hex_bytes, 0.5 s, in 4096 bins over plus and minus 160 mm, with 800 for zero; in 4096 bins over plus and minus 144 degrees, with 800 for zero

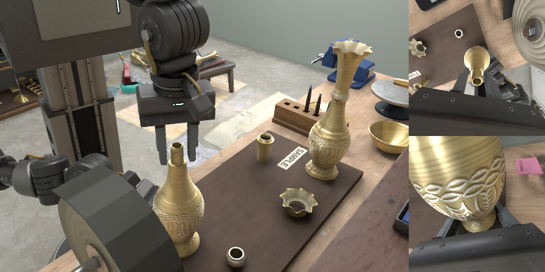R -40 561 484, 83 45 -32, -36 0 -93, 76. L -38 363 483, 0 100 0, -97 0 -23, 36. Camera 596, 1 56 83, 100 -2 0

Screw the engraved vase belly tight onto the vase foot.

8008008018008008006588098067FF8038005D8FFF
